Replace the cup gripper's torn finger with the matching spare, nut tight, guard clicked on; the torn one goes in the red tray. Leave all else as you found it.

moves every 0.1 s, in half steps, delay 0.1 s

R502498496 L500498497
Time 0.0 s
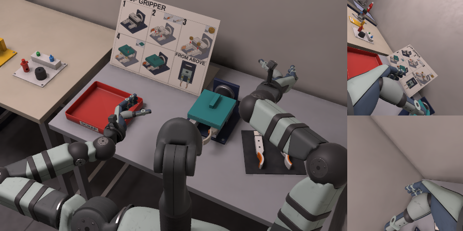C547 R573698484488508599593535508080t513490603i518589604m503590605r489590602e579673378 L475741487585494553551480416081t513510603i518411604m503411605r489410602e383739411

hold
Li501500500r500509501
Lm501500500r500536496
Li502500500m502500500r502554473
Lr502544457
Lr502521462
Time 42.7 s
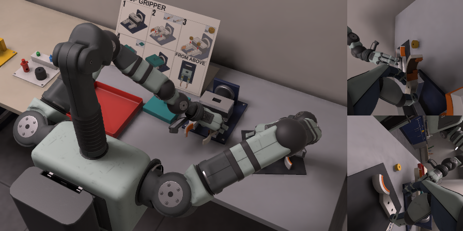C547 R573778481500590543400499503056t512505604i520573606m505574605r491534555e567693414 L535778495527582550412500547030t513484605i520441605m505441605r491466555e451687491

Lt500495500i500504500m500505500
Lt500495500i500504500m500505500
Lt500497500i500504500m500500499
Lt500495499i500501500m500502499
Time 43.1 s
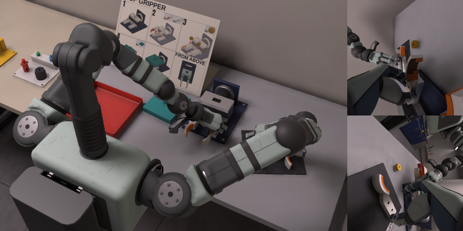C547 R573778481500590543400499503056t512505604i520573606m505574605r491534555e567693413 L535778495527582550412500547022t513479605i520445605m505445606r491466555e451687491

Lt501487496i499504498m500506497r500500498
Lt502480493i499508497m499510496
Lt502479493i499510497m499511496r500500497
R497504502t500504500i500497500m500497500 L496494498t502481494
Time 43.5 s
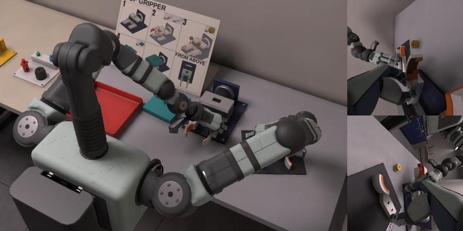C547 R573778481500590543400499503056t512505604i520573606m505574605r491534555e567693414 L535778495527582550412500547019t513477604i519445605m505445605r491466554e451687491

R498516507t500506500i500496500m500495500 L496486498t501482494r500500498
R498526510500498500500i500496500m500495500 L497480500r500500498
R498528510t500505500i500496500m500495500 L497476500r500500498
R498526507t500504500i500495500m500495500 L494474499i499509497r500500498
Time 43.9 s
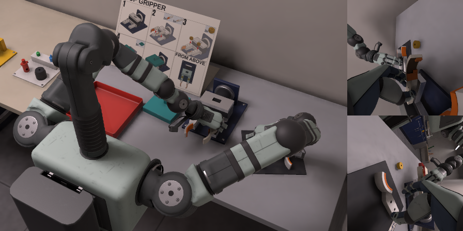C547 R574781483499590543400498502047t512510604i520570606m505570605r491534555e567696415 L535776495527582550412500547019t513477604i520446605m505446605r491466552e450685491

R498524504502500499500t500504500i500495500m500495500 L488472502t501482494m500510496r500499498
R495520504t500504500i500495500m500495500 L477470506501500502500r500499498
R495514504t500504500i500495500m500495500 L459468510r500499498
R496508501t500504500i500495500m500495500 L438472519e445476521
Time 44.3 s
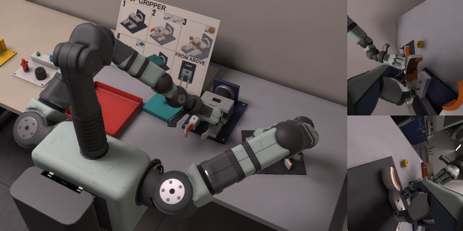C547 R574787484499590543400499502037t513514604i520564606m505564605r491534555e568701418 L533770496527582551412500547019t513477604i520446605m505446605r491465549e447680490

Rt500504500i500494500m500495500 L419474527
Rt500504500i500494500m500495500 L407480531r500499499
Rt500504500i500494500m500495500 L403490532
Rt500504500i500493500m500495500 L401500533
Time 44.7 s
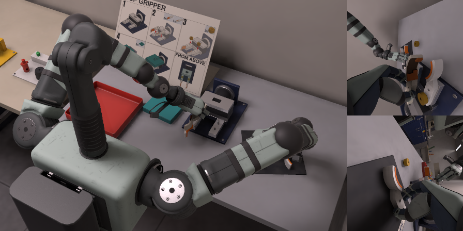C547 R573788484499590544400499502027t513518605i520559606m505558605r491534555e568702418 L517765501527582551412500547019t513477604i520446605m505446605r491465548e432674494

Rt500505500i500493500m500495500 L399508534
Rt500500499i500492499m501500500 L398512536
Ri500491499 L399516534
Rt500505499i500495499m500497499 L399518534t502483495e400526516
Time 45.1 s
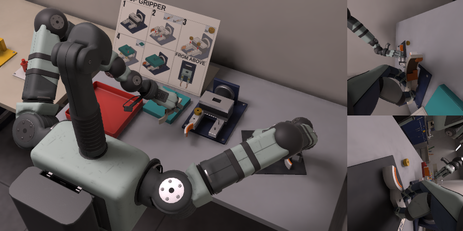C547 R573788484499590544400498501021t513520605i520554606m505554606r491534555e568702418 L496766508527582551412500547019t513477604i520446605m505446605r491464547e413674499

Rt501513498i499493498m499493498r500500499 L398520533
Rt502520495i499490496m499491496r500500497 L399520534
Rt502521494i498489496m499491496 L399520534
Rt502521494i498489496m500491496 L399520534
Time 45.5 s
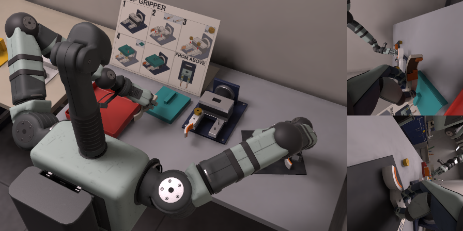C547 R573788484499590544400498502019t513521604i520553606m505553605r491534554e568702418 L475770516527582551412500547019t513478604i520446605m505446605r491464547e391679501

Rr500500498 L401522533
Rr500500498 L404526531
L414532527
Rt502520494r500500498 L431536522
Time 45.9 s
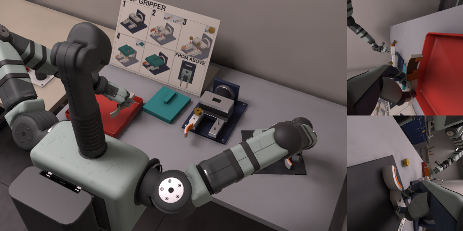C547 R573788484499590543400499502018t513521605i520552606m506553605r491534551e568702418 L454775523527582551412500547019t513478604i520446605m505446605r491464547e372685496

Rt501517495i499490497m499492497r500501498 L448540516
Rt501515496i499492497m499494498r500501498 L469542509e488532507
Rt501517495i499491497m499493497r500501498 L485540504
Rt502519495i499490497m500492497 L494532499
